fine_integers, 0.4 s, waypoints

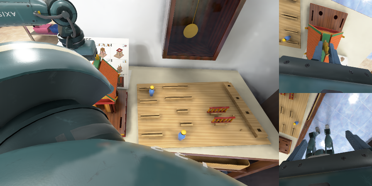R 382 -166 455, 0 0 -100, 0 -100 0, 110. L 182 469 308, 1 0 -100, -77 64 -1, 18. Base. Head 49 49. Camera 81 59 628, 44 50 -75, 75 -66 0
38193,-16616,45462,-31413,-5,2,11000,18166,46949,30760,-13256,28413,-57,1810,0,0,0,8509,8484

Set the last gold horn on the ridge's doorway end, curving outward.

38206,-16613,45456,-31414,-4,5,11000,18287,47052,29781,-13726,28258,-183,109,19,-27,-1,8505,8483
